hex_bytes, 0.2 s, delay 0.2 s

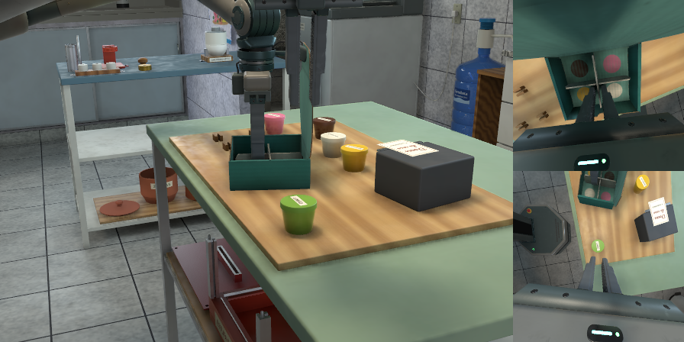R 60 151 761, 0 98 19, 100 -1 4, 16. L -4 328 1058, -1 100 0, 2 0 -100, 16. Base. Camera 377, -1 32 95, 100 2 0

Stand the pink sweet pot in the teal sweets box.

800800800800800800E0880E7796C87FF81B7C6E0D800800800
